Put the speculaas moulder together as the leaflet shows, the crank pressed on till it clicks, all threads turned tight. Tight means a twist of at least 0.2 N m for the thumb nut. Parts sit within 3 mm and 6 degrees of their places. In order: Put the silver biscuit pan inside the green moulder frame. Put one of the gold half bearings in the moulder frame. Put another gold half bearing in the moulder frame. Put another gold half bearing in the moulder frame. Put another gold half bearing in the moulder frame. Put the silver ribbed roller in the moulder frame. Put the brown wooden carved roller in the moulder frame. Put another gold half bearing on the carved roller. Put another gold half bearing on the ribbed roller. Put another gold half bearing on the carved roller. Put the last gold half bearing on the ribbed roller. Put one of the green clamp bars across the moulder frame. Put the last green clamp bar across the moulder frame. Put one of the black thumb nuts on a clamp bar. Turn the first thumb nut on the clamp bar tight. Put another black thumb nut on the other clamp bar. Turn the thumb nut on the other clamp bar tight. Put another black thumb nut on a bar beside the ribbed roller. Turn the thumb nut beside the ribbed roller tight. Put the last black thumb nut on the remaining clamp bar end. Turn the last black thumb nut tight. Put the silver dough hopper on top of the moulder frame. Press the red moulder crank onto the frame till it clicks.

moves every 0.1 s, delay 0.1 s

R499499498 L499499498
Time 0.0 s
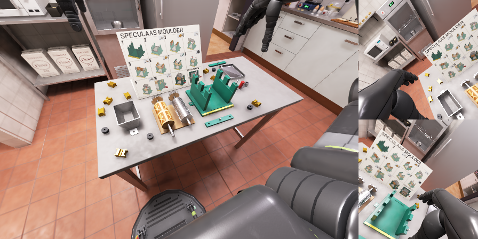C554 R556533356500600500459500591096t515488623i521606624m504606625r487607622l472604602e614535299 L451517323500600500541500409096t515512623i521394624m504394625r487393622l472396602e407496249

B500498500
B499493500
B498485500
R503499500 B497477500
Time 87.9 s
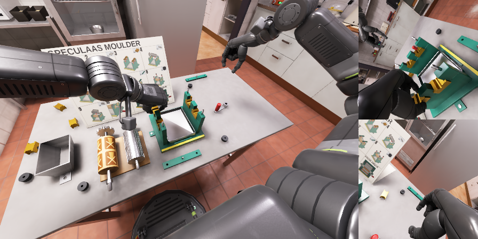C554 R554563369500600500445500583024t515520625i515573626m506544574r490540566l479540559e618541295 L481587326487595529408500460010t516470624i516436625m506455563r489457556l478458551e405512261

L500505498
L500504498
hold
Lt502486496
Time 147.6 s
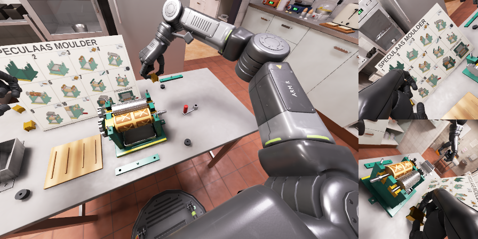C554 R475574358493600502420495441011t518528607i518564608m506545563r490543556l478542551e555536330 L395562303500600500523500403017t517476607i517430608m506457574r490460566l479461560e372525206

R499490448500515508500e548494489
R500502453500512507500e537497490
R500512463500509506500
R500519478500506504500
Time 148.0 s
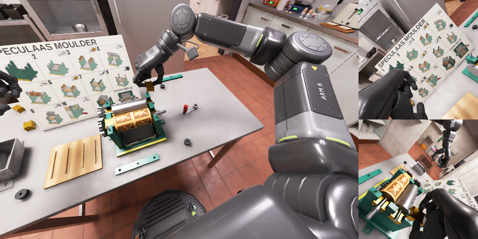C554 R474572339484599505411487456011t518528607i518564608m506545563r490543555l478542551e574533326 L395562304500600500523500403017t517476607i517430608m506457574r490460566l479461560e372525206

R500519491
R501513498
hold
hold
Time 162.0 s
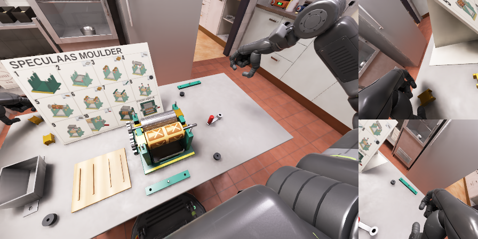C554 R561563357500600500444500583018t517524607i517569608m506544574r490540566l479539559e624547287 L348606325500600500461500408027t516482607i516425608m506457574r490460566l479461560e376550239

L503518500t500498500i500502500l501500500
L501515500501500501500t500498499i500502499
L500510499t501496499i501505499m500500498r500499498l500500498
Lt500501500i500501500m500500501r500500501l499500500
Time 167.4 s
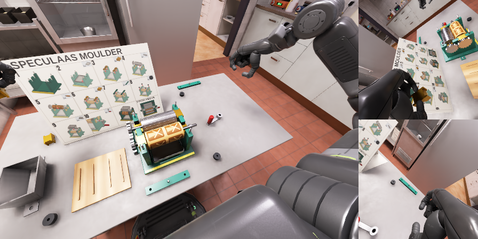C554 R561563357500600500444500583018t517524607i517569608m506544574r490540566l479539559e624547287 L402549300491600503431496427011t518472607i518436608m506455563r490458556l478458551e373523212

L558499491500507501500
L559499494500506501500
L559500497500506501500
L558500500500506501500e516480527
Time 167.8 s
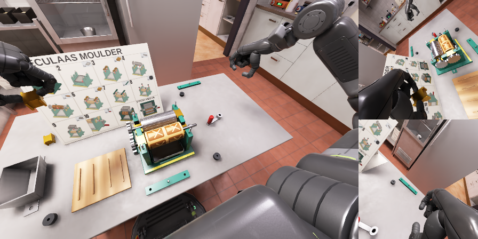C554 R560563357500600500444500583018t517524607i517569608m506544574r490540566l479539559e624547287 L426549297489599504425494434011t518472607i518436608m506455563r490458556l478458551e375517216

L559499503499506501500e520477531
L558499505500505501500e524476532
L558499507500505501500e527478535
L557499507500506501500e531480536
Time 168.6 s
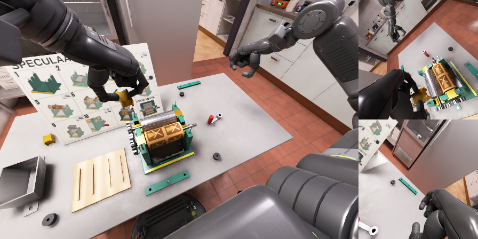C554 R560563357500600500444500583018t517524607i517569608m506544574r490540566l479539559e624547287 L473549302485599504416489447011t518472607i518436608m506455563r490458556l478458551e396501242

L557501506500506501500e545490530
L555509506500506501500e545494529
L551519506500506501500
L538530504501505500500
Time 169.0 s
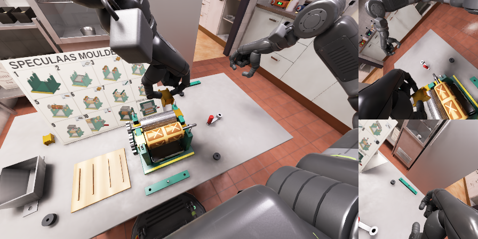C554 R560563357500600500444500583018t517524607i517569608m506544574r490540566l479539559e623547287 L496551305483598505412487454011t518472607i518436608m506455563r490458556l478458551e414496255

L526537503501503500500
L513543501e517508514
L506545499t499494497i502510495r500499499
L501538499
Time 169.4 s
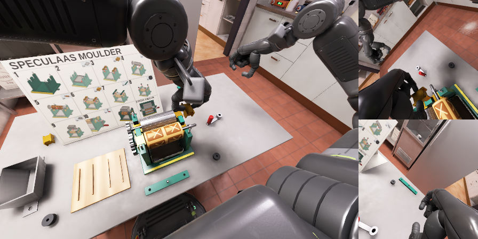C554 R560563357500600500444500583018t517524607i517569608m506544574r490540566l479539559e623547287 L508565307482598506410486459011t518472607i517436608m506455563r490458556l478458551e425499263

L500528498500501500500
L499515499
L499506498
hold
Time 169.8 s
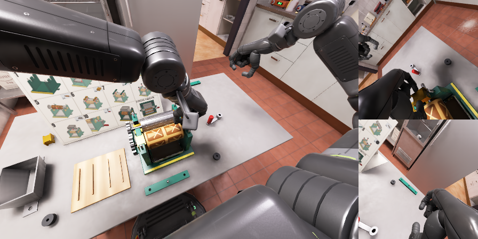C554 R560563357500600500444500583018t517524607i517569608m506544574r490540566l479539559e623547287 L509578307482598506410486460011t517472607i518436608m506455563r490457556l478458551e426503266

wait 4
L499498499
hold
L499498499
hold
hold
hold
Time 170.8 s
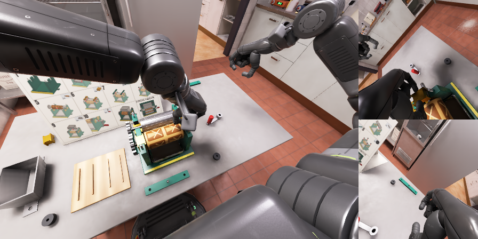C554 R560563357500600500444500583018t517524607i517569608m506544574r490540566l479539559e623547287 L509578307482598506410486459011t517472607i518436608m506455563r490457556l478458551e426503266

L500500500500499499500
L500501500
L500502500499499499500
L500502500499500499500
L500502499
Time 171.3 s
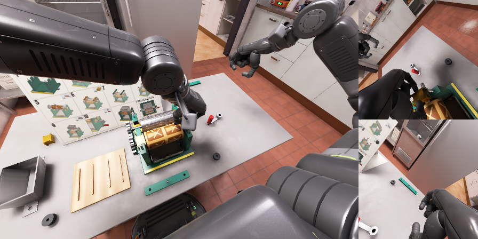C554 R560563357500600500444500583018t517524607i517569608m506544574r490540566l479539559e623547287 L509579307483598505410487459011t517472607i518436608m506455563r490457556l478458551e426503267

L499502498
hold
L498500497
L499499497
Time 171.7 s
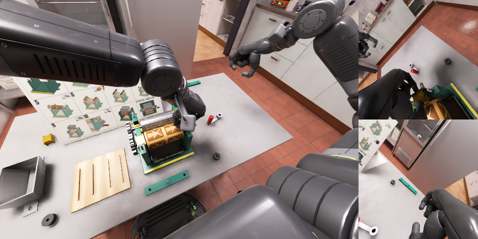C554 R560563357500600500444500583018t517524607i517569608m506544574r490540566l479539559e623547287 L509580307483599505410487459011t517472607i518436608m506455563r490457556l478458551e426504267

L499499497
L500499497
hold
L500500498
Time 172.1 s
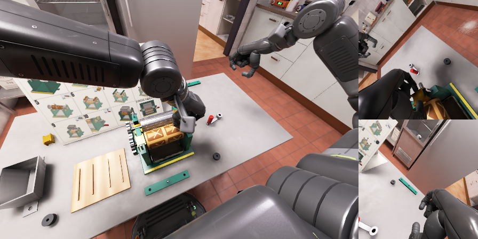C554 R560563357500600500444500583018t517524607i517569608m506544574r490540566l479539559e623547287 L509580307484599505410487459011t517472607i518436608m506455563r490457556l478458551e426504267

L500501499e504498500
L500502499
L499501499500500498500
L498501500498500493500
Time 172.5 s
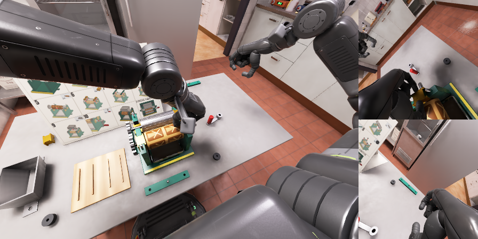C554 R560563357500600500444500583018t517524607i517569608m506544574r490540566l479539559e623547287 L509581307484599505410487459011t517472607i518436608m506455563r490457556l478458551e426503267

L496501500496501489500
L496500500496501487500
L497500500497500489500
L499499500
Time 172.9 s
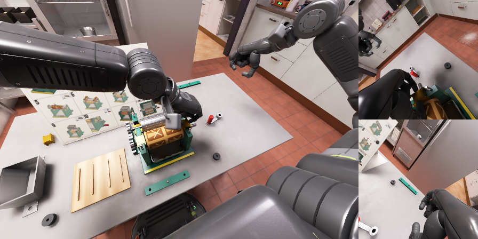C554 R560563357500600500444500583018t517524607i517569608m506544574r490540566l479539559e623547287 L508582307498600500408499460011t517472607i518436608m506455563r490457556l478458551e419510268

hold
hold
hold
Lt500495498i502508496
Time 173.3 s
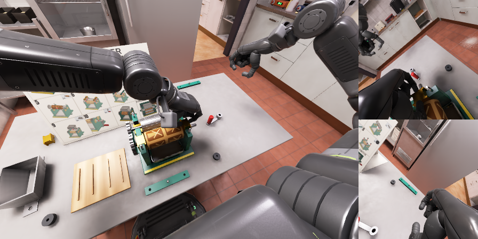C554 R560563357500600500444500583018t517524607i517569608m506544574r490540566l479539559e623547287 L508582307501600500409501460011t517472607i518436608m506455563r490457556l478458551e416513269

L499499499t500498499i501503499
Lt500501500i499500500
Lt500502500i499499500
Lt500503500i500498500
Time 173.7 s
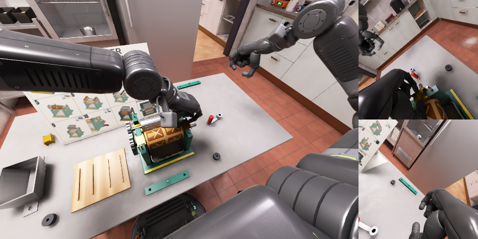C554 R560563357500600500444500583018t517524607i517569608m506544574r490540566l479539559e623547287 L508582307501600500409501460012t517472607i518436608m506455563r490457556l478458551e416513268

Lt500503500i500497500
Lt499504500i499496500
Li499497500
hold
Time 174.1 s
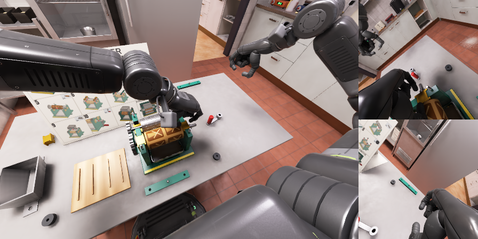C554 R560563357500600500444500583018t517524607i517569608m506544574r490540566l479539559e623547287 L508582307501600500409501460018t516476607i517432608m506455563r490457556l478458551e416513268

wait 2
L499494498
L499488498
L500486498t500499500i500499499m500501504r500501502l500501502
L500488499t501499500m500502507r500502506l500501503
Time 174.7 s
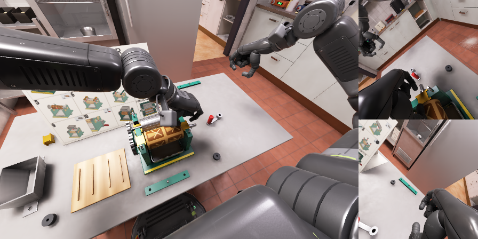C554 R560563357500600500444500583018t517524607i517569608m506544574r490540566l479539559e623547287 L508580307501600500409501460020t516477607i517431609m506455563r490457556l478458551e416512268

L500492499m500502508r500501505l501503504
Lt501499500m500500506r500501503l501501505
L499498499m500500504r500502503
Lr500502503l500500503
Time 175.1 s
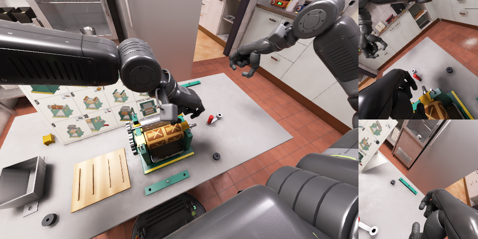C554 R560563357500600500444500583018t517524607i517569608m506544574r490540566l479539559e623547287 L508577307501600500409501460018t517476607i517430608m506457571r490459561l479461556e415511267

Lr500501503
L500495499m500500501l500500502
L500487499e502495498
L500481499r500499501e500493496
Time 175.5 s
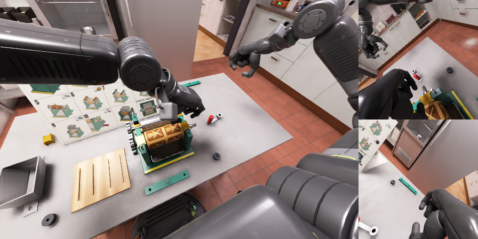C554 R560563357500600500444500583018t517524607i517569608m506544574r490540566l479539559e623547287 L508576307501600500409501460017t517476607i517430608m506457574r490461565l479461559e415511267

L499480498r500499501e501493496
L499486498e501496498
L499492499e501499500
Le502500501
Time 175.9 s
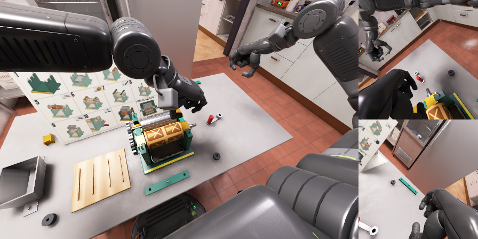C554 R560563357500600500444500583018t517524607i517569608m506544574r490540566l479539559e623547287 L508570307501600500409501460017t517476607i517430608m506457574r490460566l479461560e415509266

hold
hold
hold
Lt500502503i499497505
Lt501510512i498487514
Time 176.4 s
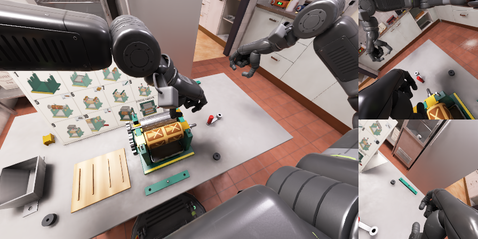C554 R560563357500600500444500583018t517524607i517569608m506544574r490540566l479539559e623547287 L508569307501600500409501460017t517476607i517430608m506457574r490460566l479461560e415509266

Lt501523517i498474516
Lt500531512i500472509
Lt498525504i501483502
Lt498513499i501491499
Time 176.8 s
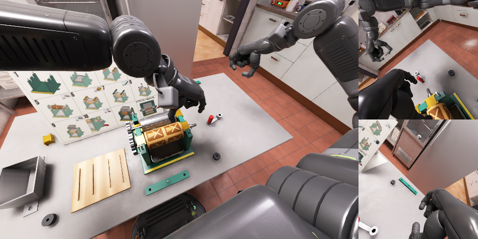C554 R560563357500600500444500583018t517524607i517569608m506544574r490540566l479539559e623547287 L508570307501600500409501460060t518504624i515400624m506457574r490460566l479461560e415509266

Lt498505499
hold
hold
L485497498500495500500t500494502i500502501
L469495498500489500500t500489502i500507502
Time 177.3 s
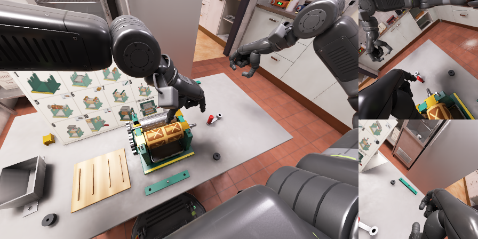C554 R560563357500600500444500583018t517524607i517569608m506544574r490540566l479539559e623547287 L508570307501600500409501459071t515512623i515394624m506457574r490460566l479461560e415509266

L454493498500484500500t500489501i500511502e473484471
L448493497500482500500t500489500i500512501e472483465
L445492497500481500500t500491499e471485462
L445493497500481500500t500490500e473489462
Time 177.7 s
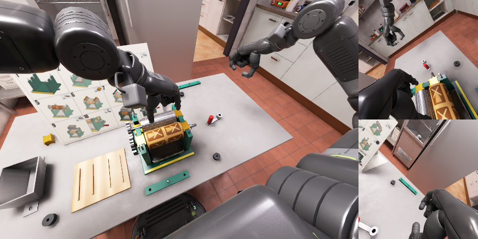C554 R560563357500600500444500583018t517524607i517569608m506544574r490540566l479539559e623547287 L490567307501600500420501440050t515497625i515409627m506457574r490460566l479461560e405504255

L444492498500480501500t500496500i500505499
L444492497500480501500t500496500i500509499
L445492497499480501500t500497500i500503500e480496463
L445492498499480500500i500504500e482498464
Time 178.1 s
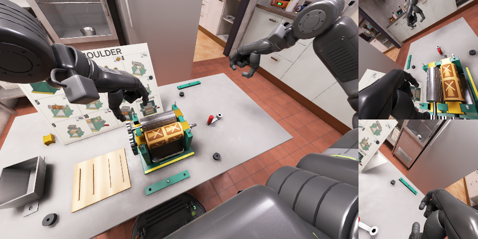C554 R560563357500600500444500583018t517524607i517569608m506544574r490540566l479539559e623547287 L467565306501600500440501420039t515490625i516417625m506457574r490460566l479461560e394501239

L445492498500480500500i500503500e484500465
L444492498500480501500t500495499i500509499m500500498r500500498l500500498e481508468
L445493497500480501500t500501500i500501500m500499500r499500500l500501500e480514472
L444493498500480501500t500501500r500500501e480518475
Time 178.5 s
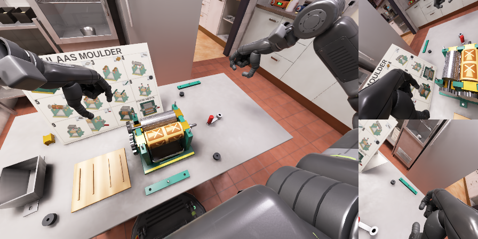C554 R560563357500600500444500583018t517524607i517569608m506544574r490540566l479539559e624547287 L445562305501600500464501407032t515486624i516422625m506457573r490460565l478461559e386501224

L444493498500480501500m500500501e482519476
L443493498500480501500e486516477
L444492498500480501500e488516480
L444491498500481501500e489516483
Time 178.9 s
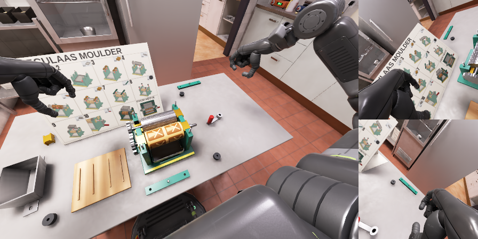C554 R561563357500600500444500583018t517524607i517569608m506544574r490540566l479539559e624547287 L423559305501600501492501400035t515488624i516420626m506457574r490460566l478462560e379509214

L444493498499480500500e492513485
L444493498499480500500
L444494498500479501500
L445497498500479501500e494513493
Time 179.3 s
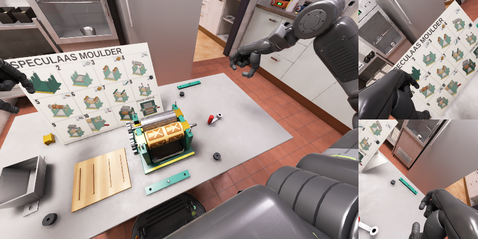C554 R561563357500600500444500583018t517524607i517569608m506544574r490540566l479539559e624547287 L401556304501600500520500402035t515488624i516420626m506457574r490460566l478462560e375514207

L448508498500478501500
L455521498500479501500
L466532499500484501500
L478539499500491501500
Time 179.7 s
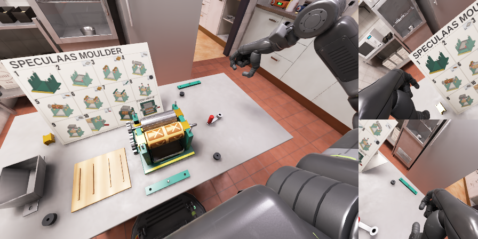C554 R561563357500600500444500583018t517524607i517569608m506544574r490540566l479539559e624547287 L381561303501600500547500412035t515488624i516419626m506457574r490460566l478462560e373519205

L488544499500495501500
L495546499500496500500
L499546499500496500500
L500546499500496500500
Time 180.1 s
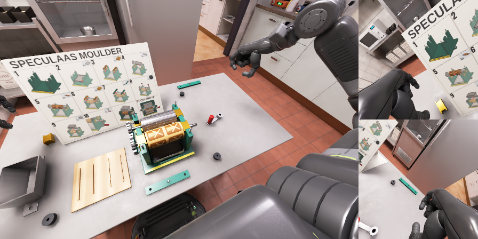C554 R561563357500600500444500583018t517524607i517569608m506544574r490540566l479539559e624547287 L376579303500600500554500416035t515488624i516419626m506457574r490460566l478462560e371526205

L500545499500497500500
L500543499500497500500
Re500499500 L501538499500497500500e496520506
L501529499501498500500
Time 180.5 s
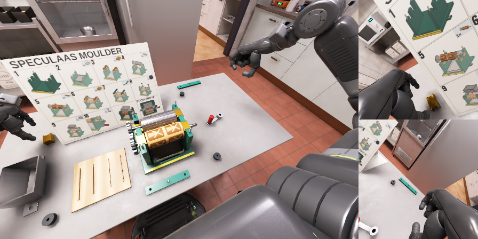C554 R561563357500600500444500583018t517524607i517569608m506544574r490540566l479539559e624547287 L376597303500600500558499419035t515488624i516419626m506457574r490460566l478462560e370532207

L500516499
hold
L500499499
hold
hold
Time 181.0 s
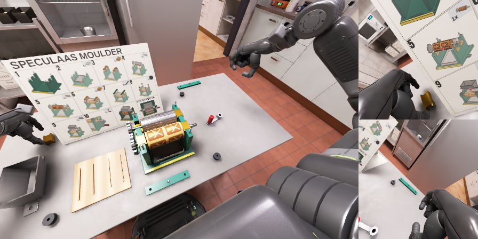C554 R561563357500600500444500583018t517524607i517569608m506544574r490540566l479539559e624547287 L376603303500600500559500419035t515488624i516419626m506457574r490460566l478462560e369537209

L500507499t500498500i500502500
L501516499499499501500t500493499i500506499m500500499r500500499l501499499
L501520499t500498500i500501500m499500500r499500500l501499500
L501516500500500500500t500493499i500506499m500500499r500500499l500499499
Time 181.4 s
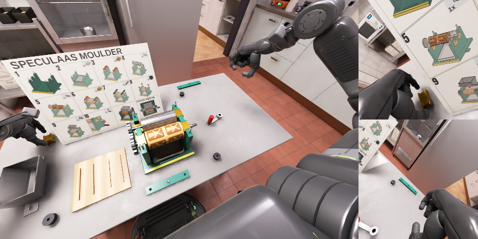C554 R561563357500600500444500583018t517524607i517569608m506544574r490540566l479539559e624547287 L377608303500600500560500420030t515484624i516423625m506457574r490460566l479461559e369538210

L500509500t500501500i500498500m500500501r500500501l500500501
L500503499l500501500
hold
hold
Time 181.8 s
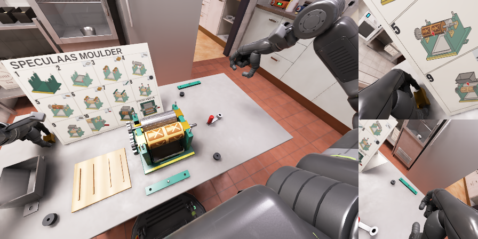C554 R561563357500600500444500583018t517524607i517569608m506544574r490540566l479539559e624547287 L377611303500600500559500420030t515484624i516422625m506457574r490460566l479461560e368539211

hold
Lt500495500i500505500l500499500
Lr500500499
hold
Lt500496500i500504500
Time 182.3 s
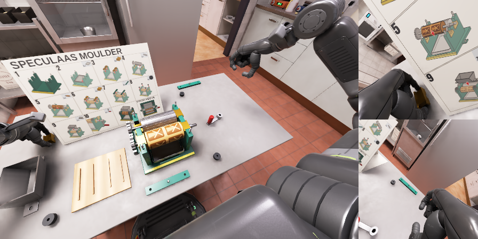C554 R561563357500600500444500583018t517524607i517569608m506544574r490540566l479539559e624547287 L377611303500600500559500420025t515481624i516426625m506457575r490460566l478461559e368539211

hold
Lt499497500i499504500
Lt499497500i499504500
Lt500497500i500504500
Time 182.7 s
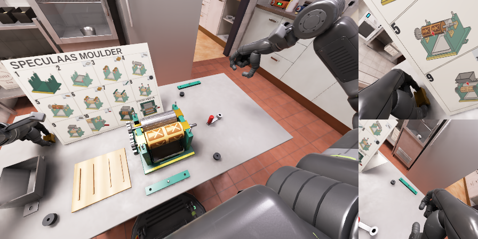C554 R561563357500600500444500583018t517524607i517569608m506544574r490540566l479539559e624547287 L377611303500600500559500420019t515477624i515430625m506457575r490460566l478461559e368539211

Lt500497500i500504500
Lt500496500i500505500
Lt500496500i500499500
Lt500498499i500503499
Lt500493498i501509498m500500498r500500498l501500499
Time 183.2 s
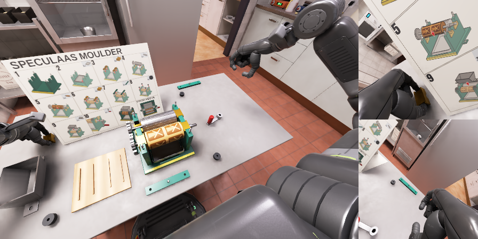C554 R561563357500600500444500583018t517524607i517569608m506544574r490540566l479539559e624547287 L377611303500600500560500420015t515474624i515431626m506457575r490460566l478461559e368539211

Lt501488497i502515496m500500497r500500497l501500497
Lt501487497m500500497r500500497
Lt501488497i502511497m500500497r500500497l501500497
Lt501493499i501507499m500500497r500500497
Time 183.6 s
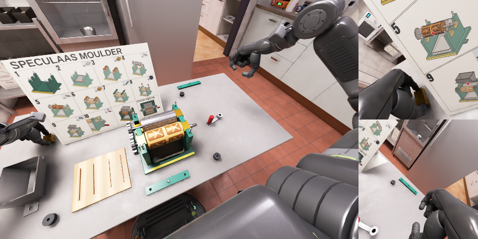C554 R561563357500600500444500583018t517524607i517569608m506544574r490540566l479539559e624547287 L377611303500600500559500420014t515474624i515434625m506456572r490460563l479461557e368539211

Lt500494499i500505499m500500497r500500497l500500498
Lm500500497r500500497l500500498
L500498499t501494499m500500497r500499498
L499493498500498500500m500500497l500499499
